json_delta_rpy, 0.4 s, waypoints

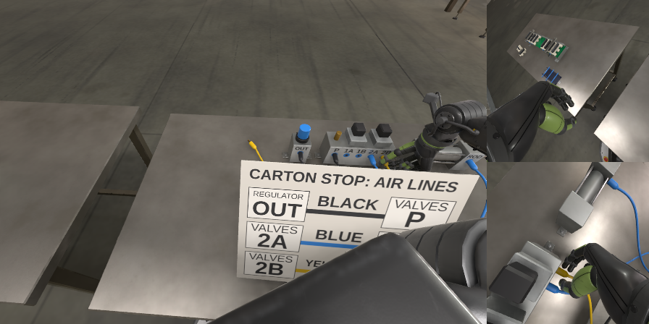R 281 -597 51, 36 47 -81, -37 -73 -58, 21, tips 15 29 124, 24 65 125, 6 65 125, -10 40 66, -21 39 60. L 360 300 344, -14 -23 -96, -74 -62 26, 20, tips 15 -30 125, 24 -64 125, 6 -64 125, -10 -40 66, -21 -39 60. Base. Head -23 52. Camera 89 -31 574, 57 -24 -79, -39 -92 0

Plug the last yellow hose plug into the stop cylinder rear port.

{"right": {"position": {"x": -2.9, "y": -1.4, "z": 4.7}, "rotation": {"roll": -0.4, "pitch": 0.4, "yaw": 0.2}, "grip": 0.21, "thumb": {"thumb_x": 0.0, "thumb_y": 1.2, "thumb_z": -0.1}, "index": {"index_x": 0.0, "index_y": -0.1, "index_z": 0.0}, "middle": {"middle_x": -0.1, "middle_y": 0.1, "middle_z": -0.1}, "ring": {"ring_x": 0.0, "ring_y": 0.0, "ring_z": 0.2}, "little": {"little_x": 0.5, "little_y": 0.2, "little_z": -0.8}}, "left": {"position": {"x": 0.5, "y": -0.2, "z": -0.1}, "rotation": {"roll": 0.0, "pitch": 0.0, "yaw": 0.5}, "thumb": {"thumb_x": 0.0, "thumb_y": -0.1, "thumb_z": 0.0}, "index": {"index_x": -0.3, "index_y": -0.7, "index_z": 0.0}, "middle": {"middle_x": 0.1, "middle_y": -0.7, "middle_z": 0.1}, "ring": {"ring_x": 0.0, "ring_y": -0.1, "ring_z": 0.0}, "little": {"little_x": 0.5, "little_y": 0.3, "little_z": -0.1}}}
